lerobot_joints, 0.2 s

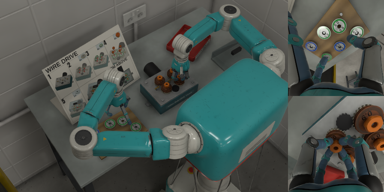R joints 85 36 -67 115 -90 94 -88, 357 -66 119, 0 0 -100, 100 5 0, 20, tips 0 -17 122, 17 0 122, 0 16 123, -16 0 123. L joints 74 74 -60 122 -83 92 -30, 388 276 142, 0 0 -100, -9 -100 0, 60, tips 0 37 124, 93 0 111, 0 -36 123, -92 0 112. Torso joints 403. Base. Camera -376 769 1453, 46 -38 -80, -66 -75 -1
{"right_j1.pos": 84.9, "right_j2.pos": 36.0, "right_j3.pos": -67.5, "right_j4.pos": 114.7, "right_j5.pos": -89.6, "right_j6.pos": 94.4, "right_j7.pos": -87.8, "right_grip.pos": 16, "right_thumb_x.pos": 0.0, "right_thumb_y.pos": -17.1, "right_thumb_z.pos": 122.5, "right_index_x.pos": 17.1, "right_index_y.pos": 0.0, "right_index_z.pos": 122.1, "right_middle_x.pos": 0.0, "right_middle_y.pos": 16.3, "right_middle_z.pos": 122.9, "right_ring_x.pos": -16.4, "right_ring_y.pos": 0.0, "right_ring_z.pos": 123.0, "left_j1.pos": 74.0, "left_j2.pos": 73.7, "left_j3.pos": -59.9, "left_j4.pos": 122.3, "left_j5.pos": -83.2, "left_j6.pos": 92.1, "left_j7.pos": -29.9, "left_grip.pos": 48, "left_thumb_x.pos": 0.0, "left_thumb_y.pos": 37.1, "left_thumb_z.pos": 123.5, "left_index_x.pos": 93.2, "left_index_y.pos": 0.0, "left_index_z.pos": 111.3, "left_middle_x.pos": 0.0, "left_middle_y.pos": -36.5, "left_middle_z.pos": 123.4, "left_ring_x.pos": -92.1, "left_ring_y.pos": 0.0, "left_ring_z.pos": 112.1, "t1.pos": 403.0, "forward.pos": 0.0, "left.pos": 0.0, "turn_left.pos": 0.0}

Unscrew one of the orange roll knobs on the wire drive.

{"right_j1.pos": 84.9, "right_j2.pos": 36.0, "right_j3.pos": -67.3, "right_j4.pos": 115.0, "right_j5.pos": -89.7, "right_j6.pos": 94.4, "right_j7.pos": -117.0, "right_grip.pos": 4, "right_thumb_x.pos": 0.0, "right_thumb_y.pos": 1.7, "right_thumb_z.pos": 111.6, "right_index_x.pos": -8.6, "right_index_y.pos": 0.0, "right_index_z.pos": 105.4, "right_middle_x.pos": 0.0, "right_middle_y.pos": -11.5, "right_middle_z.pos": 105.0, "right_ring_x.pos": 11.5, "right_ring_y.pos": 0.0, "right_ring_z.pos": 105.0, "left_j1.pos": 73.9, "left_j2.pos": 73.8, "left_j3.pos": -59.9, "left_j4.pos": 122.3, "left_j5.pos": -83.2, "left_j6.pos": 92.1, "left_j7.pos": -29.9, "left_grip.pos": 48, "left_thumb_x.pos": 0.0, "left_thumb_y.pos": 37.1, "left_thumb_z.pos": 123.5, "left_index_x.pos": 96.1, "left_index_y.pos": 0.0, "left_index_z.pos": 108.4, "left_middle_x.pos": 0.0, "left_middle_y.pos": -36.8, "left_middle_z.pos": 123.5, "left_ring_x.pos": -95.9, "left_ring_y.pos": 0.0, "left_ring_z.pos": 108.3, "t1.pos": 403.0, "forward.pos": 0.0, "left.pos": 0.0, "turn_left.pos": 0.0}
